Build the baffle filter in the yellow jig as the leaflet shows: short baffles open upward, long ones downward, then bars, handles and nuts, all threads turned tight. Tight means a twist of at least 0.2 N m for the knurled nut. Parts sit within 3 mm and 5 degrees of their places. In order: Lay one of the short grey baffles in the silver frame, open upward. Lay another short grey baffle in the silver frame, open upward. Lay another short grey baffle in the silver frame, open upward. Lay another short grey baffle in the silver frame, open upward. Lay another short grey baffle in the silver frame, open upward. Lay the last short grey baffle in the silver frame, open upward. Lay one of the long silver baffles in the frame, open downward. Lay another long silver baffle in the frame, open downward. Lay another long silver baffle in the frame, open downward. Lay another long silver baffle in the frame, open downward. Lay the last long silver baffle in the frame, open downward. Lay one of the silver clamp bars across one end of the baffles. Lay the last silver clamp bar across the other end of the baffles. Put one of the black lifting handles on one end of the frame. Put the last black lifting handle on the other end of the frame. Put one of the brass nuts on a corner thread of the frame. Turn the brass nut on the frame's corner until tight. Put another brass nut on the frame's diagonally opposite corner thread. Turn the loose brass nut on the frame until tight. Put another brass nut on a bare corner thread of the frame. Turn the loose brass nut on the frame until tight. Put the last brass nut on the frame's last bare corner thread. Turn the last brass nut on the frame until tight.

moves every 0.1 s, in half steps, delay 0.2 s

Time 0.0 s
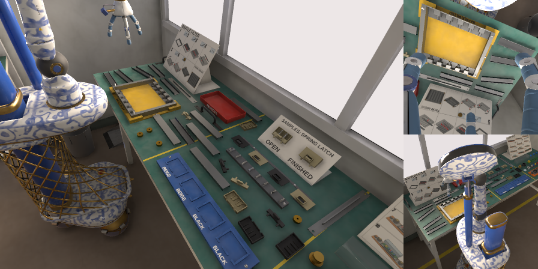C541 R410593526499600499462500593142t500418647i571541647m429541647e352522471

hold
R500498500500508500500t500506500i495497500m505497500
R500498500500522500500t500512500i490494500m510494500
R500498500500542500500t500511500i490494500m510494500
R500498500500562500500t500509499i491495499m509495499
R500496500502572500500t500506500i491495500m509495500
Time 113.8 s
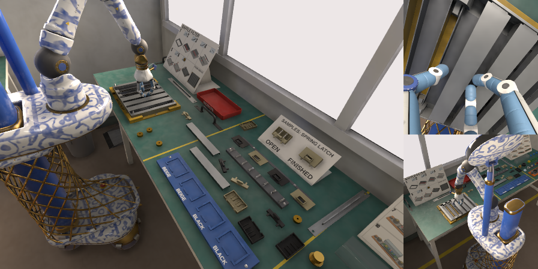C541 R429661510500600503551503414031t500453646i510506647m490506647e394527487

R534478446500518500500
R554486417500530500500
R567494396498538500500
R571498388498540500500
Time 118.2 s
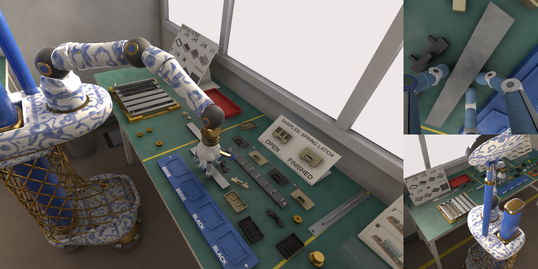C541 R510668390500600500416500445039t500453646i515509647m485509647e448575432

Rt500511500i495497500m505497500
Rt500510502
Rt500510501i495497500m505497500
Rt500509502i495497500m505497500
Rt500510501i495496500m505496500
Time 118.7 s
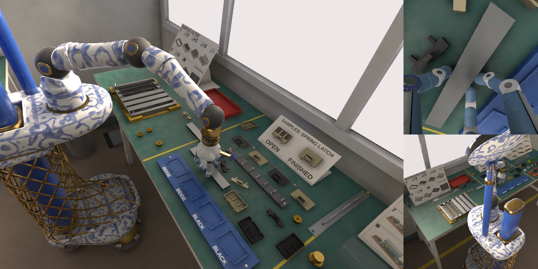C541 R510668390500600500416500445029t500460648i512507647m488507647e448575432

Rt500512500m504495500
Rt500513499i495494499m505493499
Rt500513498i493491496m507490496
Ri492488494m508488494
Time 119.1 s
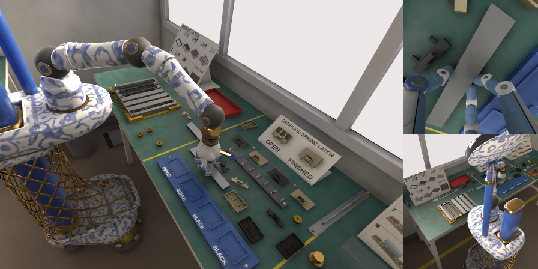C541 R510668390500600500416500445026t500462650i510508649m490507649e448575432

hold
hold
R500480500i500498498m500498498
R498456502i501497498m498498498
R488436516498496500500i502496498m497497498
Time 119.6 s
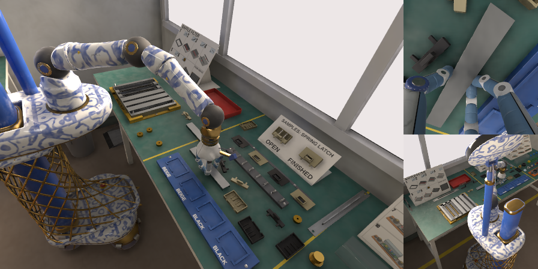C541 R509668390500600500416500445022t500461651i507506648m493506648e447574432

R475432536500488500500i501491497m498492498
R458446567500478500500i499489497m501489497
R440466593500468502500i497488497m503487497
R430484608500464502500
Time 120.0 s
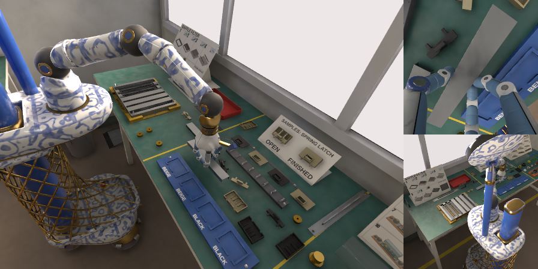C541 R507657393501600500418500442024t500463650i508508647m491508647e445564437

R427494613500462502500
R427500613501462504500
R427500615501462504500
R427500615500462502500
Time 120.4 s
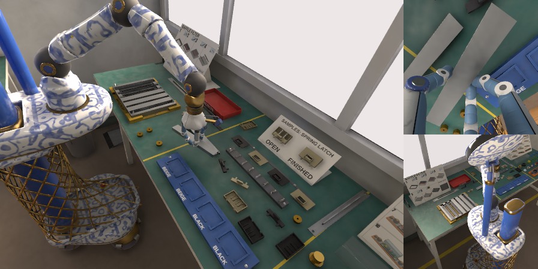C541 R494652414501600500435501424023t500461651i507505647m492505647e436546452

R425500613500462502500
R425500613503462504500
R429500612501462504500
R429500612500462502500
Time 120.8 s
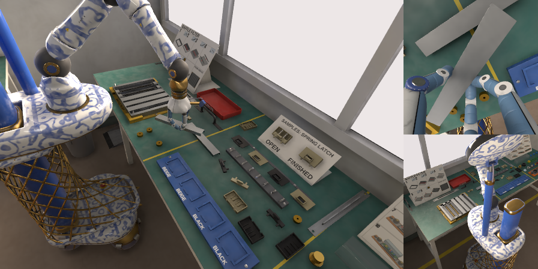C541 R476652440500600500461500408022t500461651i507505647m492505647e420532465

R427500613500462502500
R427500613503462504500
R428500610501462504500
R429500612500464502500
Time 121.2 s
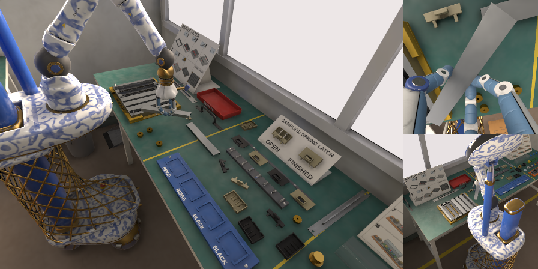C541 R461652464499600500488500401022t500461651i507505647m492505647e409526472

R427500613500464502500
R427500613502462502500
R428500610502462502500
R428498610500464502500
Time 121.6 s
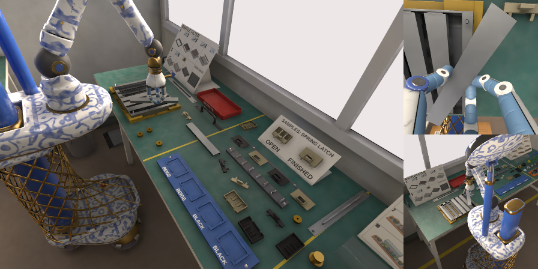C541 R445653487498600500515500401022t500461651i507505647m492505647e398524480

R428500610500464502500
R433506604500466502500
R441512588502470502500
R459520561502478502500
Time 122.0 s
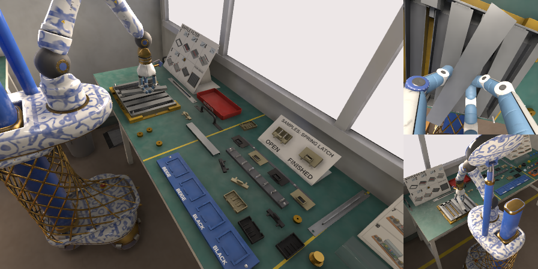C541 R432653507498600499538500407022t500461651i507505647m492505647e391524486

R475524536502488502500
R490516514
R499504504
R500500500500500500500
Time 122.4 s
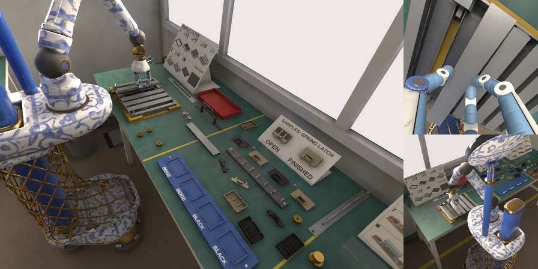C541 R422657522497600499553500415022t500461651i507505647m492505647e387528493

hold
hold
R509506493507496503500
R515512490513494504500
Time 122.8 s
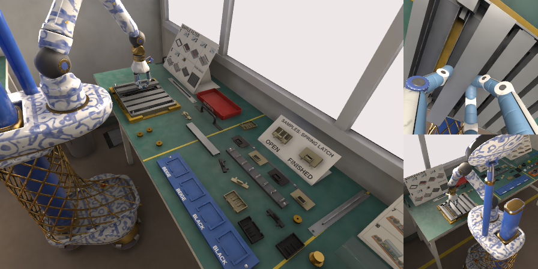C541 R422657522497600499553500415022t500461651i507505647m492505647e387528493

R513510492
R504504497503500495500
R498502500501500492500
R498502498499500492500
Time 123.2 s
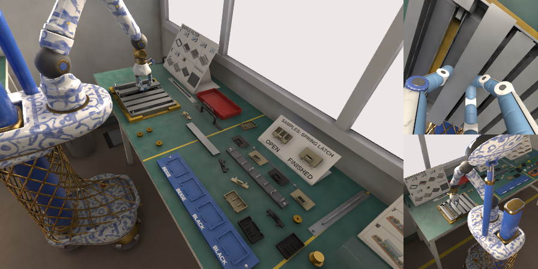C541 R424659521496600504555506417022t500461651i507505647m492505647e392528491

R498504498497500492500
R496506501497500492500
R496506501497500494500
R498504498495500497500
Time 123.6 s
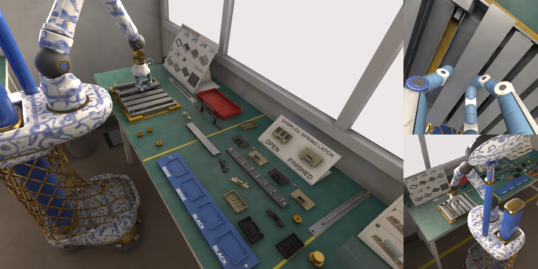C541 R424660521502600503555502417022t500461651i507505647m492505647e389528493

R498502498495500497500
R496500499495500497500
R496500499496500499500
R498502498
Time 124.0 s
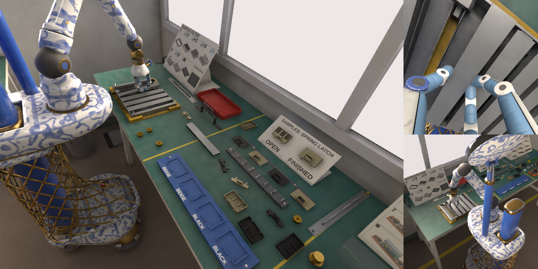C541 R424661520505600500555498417022t500460651i507505647m492505647e386529495

R500502498
hold
hold
Rt500486499i505503500m495503500
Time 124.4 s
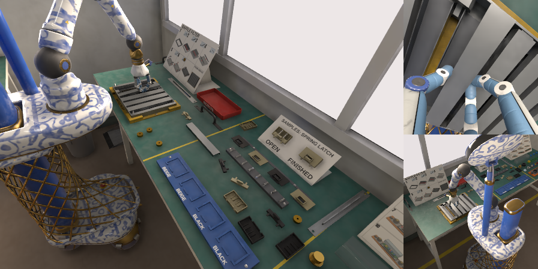C541 R424661520505600499555496416022t500460651i507505647m492505647e386530495

hold
Rt500485499m495503500
R500500500500500502500t500490498i504503500m496503500
Rt500501498i502501500m498501500
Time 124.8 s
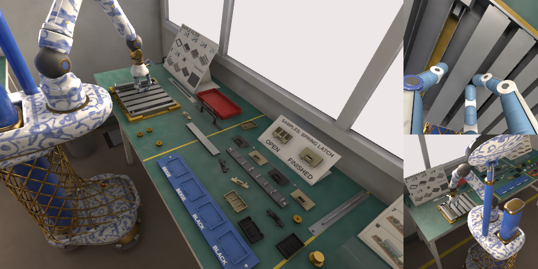C541 R423661520505600499555496417035t500449650i511507647m489506647e386530495

Rt500505498m499501500
R500500500t500506499
Rt500503500
hold
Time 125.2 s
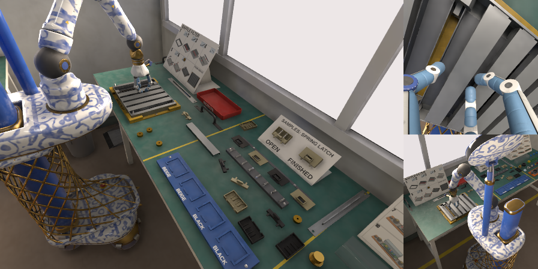C541 R423661520504600499555497417039t500449648i513508647m486508647e386530495

Rm501500501
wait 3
R500494500
R500488500m500500499
R500484500t500501500
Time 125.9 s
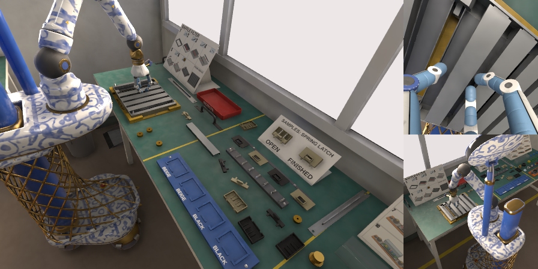C541 R423661520504600499555497417038t500450648i513508647m487507648e386529495

R503484495500498500500t500502499
R523482476500488500500t500503499
R547480452500474500500
R572484432498462500500
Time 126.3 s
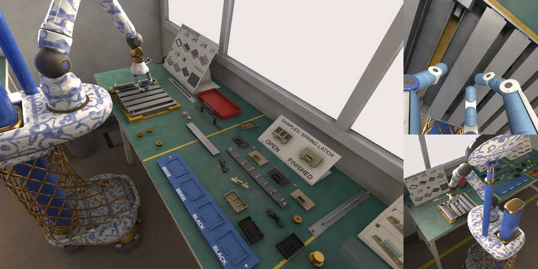C541 R425658518504600499558497418036t500452647i513508647m487507647e386527492

R586492418498456500500
R591496411498452500500
R593498408500452500500
R593500408500450502500
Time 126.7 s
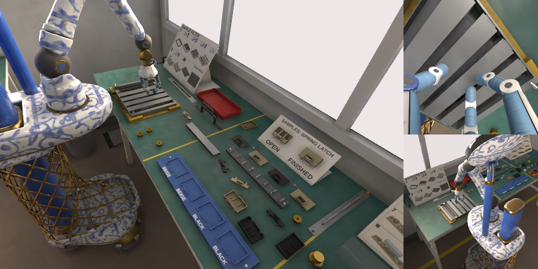C541 R439656505504600500577497436036t500452647i513508647m487507647e395526485

R591500409498450502500
R591500411498450500500
R591500411498452500500
R591498409498452500500
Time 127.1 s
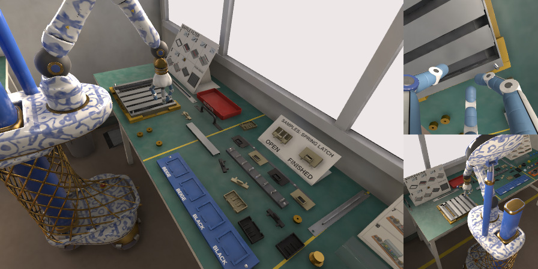C541 R459656486502600501595499468036t500452647i513508647m487507647e410527472

R591500409498450500500
R589500409498450498500
R591500411498452498500
R591500411498452500500
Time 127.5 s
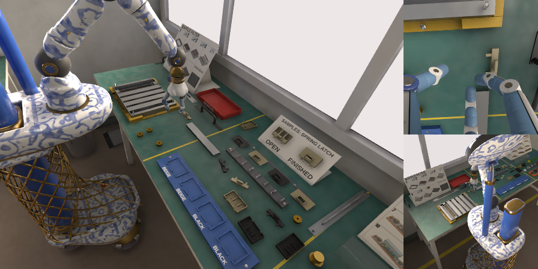C541 R478656467500600501600500504036t500452647i513508647m487507647e422532459

R589502411498452500500
R580508419498456498500
R570516432500462498500
R547524454500474498500
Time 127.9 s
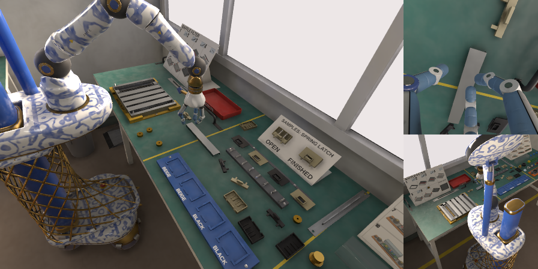C541 R499656447499600500591500541036t500452647i513508647m487507647e434544444

R527528476498486498500
R509518493498494498500
R502506500
hold
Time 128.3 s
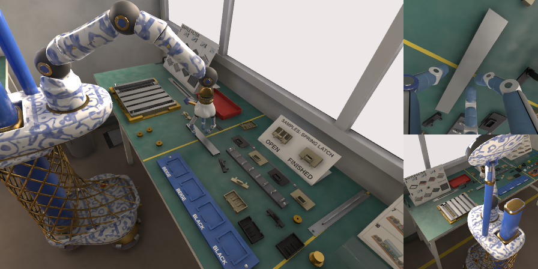C541 R506661440499600500585501553036t500452647i513508647m487507647e439552440

hold
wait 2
R506510501
R513520504
R511528504
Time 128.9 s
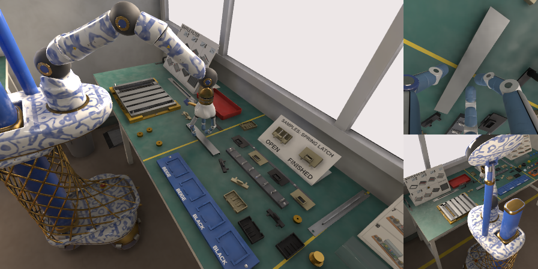C541 R506661440500600500585500553036t500452647i513508647m487507647e439552440

R504532501
R500530500
R500522500
R500512500
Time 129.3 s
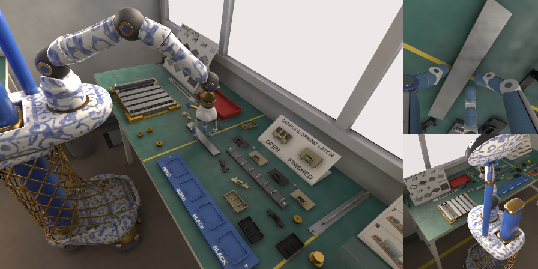C541 R508667441500600500585500553036t500452647i513508647m487507647e442557440

Rt500501499m499501500
Rt500502499m498502500
Ri501500501m498502501
Rt500512500i495496500m506498500
Rt500509502m506498500
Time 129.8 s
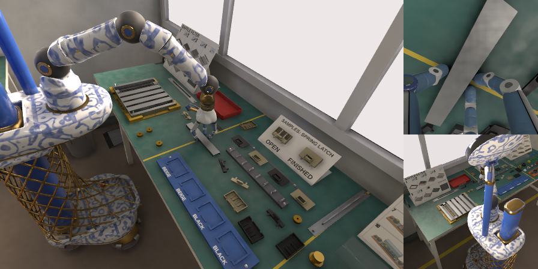C541 R508669441500600500585500553035t500453646i513508646m487507646e442558440

R500506498500500500500t500508502
Rt500507503i495496500m506497500
Rt500507502m505496500
Rt500509502i496495500m504494500
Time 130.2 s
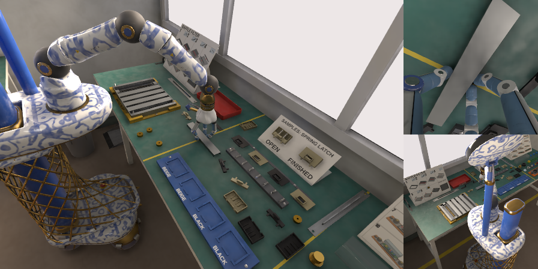C541 R508668441500600500585500553026t500460648i511507647m491507647e442558440

Rt500512500i494493498m504491498
hold
hold
Rt500510499i500498498m496498499
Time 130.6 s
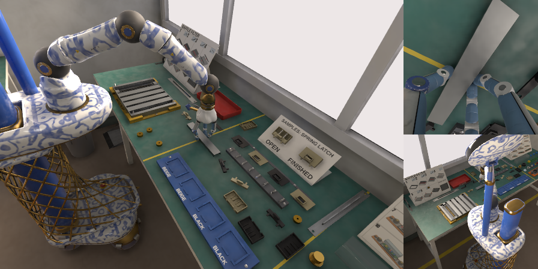C541 R508668441499600499585501553023t500461651i509506649m493506649e443558440

Ri503498499m493498500
Ri505497499m491497500
Ri503494498m493494499
R502510500i500491497m498491497
R502500500i495488495m502490496
